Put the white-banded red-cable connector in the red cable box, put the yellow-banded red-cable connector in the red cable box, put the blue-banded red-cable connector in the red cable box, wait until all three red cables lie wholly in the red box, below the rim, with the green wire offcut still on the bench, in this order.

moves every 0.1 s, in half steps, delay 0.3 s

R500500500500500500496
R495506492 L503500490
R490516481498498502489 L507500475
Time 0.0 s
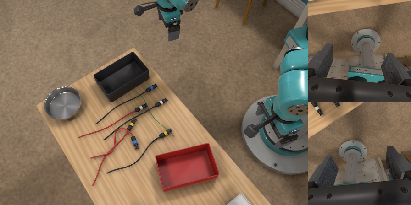C562 R503705432499600500469500595094 L572693329500600500470500595094

R480530464496496504500 L515500454
R471542451495496507487 L521500435
R463556436493494509500 L525500417
R458560428493494509485 L530500408
R456564424493492509500 L532500400
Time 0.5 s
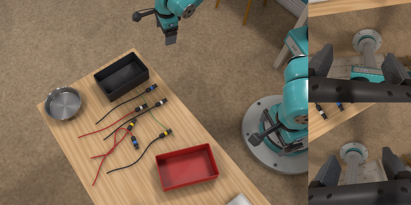C562 R500709427497600498467501594076 L574693321500600500470500595094

R456564426493492511486 L532500402
R456564424493494511500 L532500400
R456564424493494511488 L532500402
R456566424491492511500 L530500406
R456568426491492511500 L527500417
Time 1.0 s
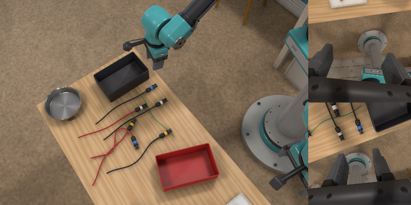C562 R488726407489599491461504592045 L582693296500600500470500595094

R463570436493494509500 L521500435
R470572449493494509500 L513500454
R478560464495496509500 L507500475
R486542477497496506500
R493522489
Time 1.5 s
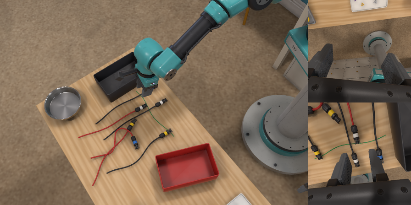C562 R477745388482597484455507589035 L590693274500600500470500595094

L500500500
R500502500
hold
hold
R498510498
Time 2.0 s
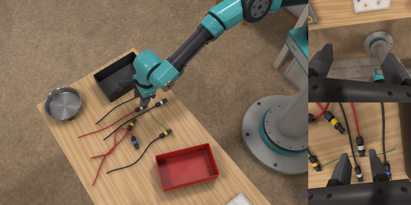C562 R475752384479596481453507588035 L590693272500600500470500595094

R496528496
R493542495
R489546491498500500500
R487544489
R487538491
R491524495
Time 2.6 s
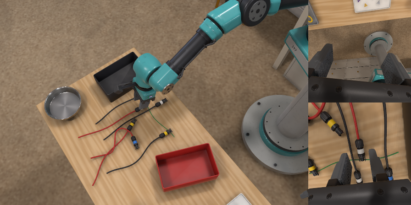C562 R474758383479596481453507588035 L590693272500600500470500595094

hold
hold
R500500500500500500464
hold
hold
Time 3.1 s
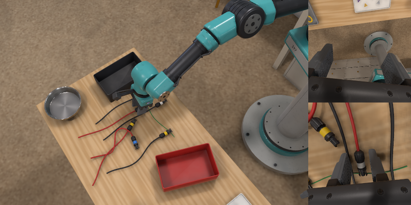C562 R471766381479596480453508588035 L590693272500600500470500595094

hold
hold
hold
hold
hold
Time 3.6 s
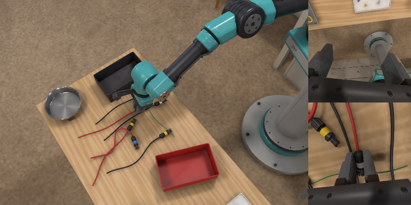C562 R471766381479596480453508588017 L590693272500600500470500595094

hold
R500484500
R500464500
R502438502
R504418502
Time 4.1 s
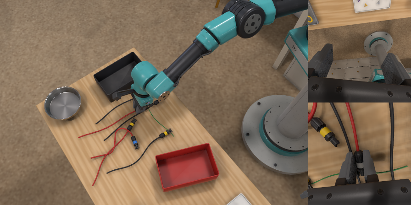C562 R471766381479596480453508588016 L590693272500600500470500595094

R504400502
R506394501
R504390504502500500500
R506390501504502498500
R512394499504504498500
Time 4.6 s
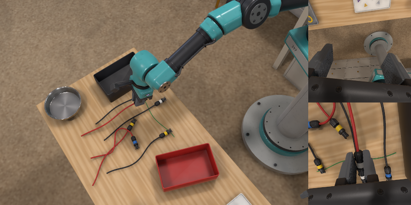C562 R472748381479596480453508588016 L590693272500600500470500595094

R521398494504504500500
R544416479504504500500
R568442463504504498500
R585468453504504498500
R593488448504504500500
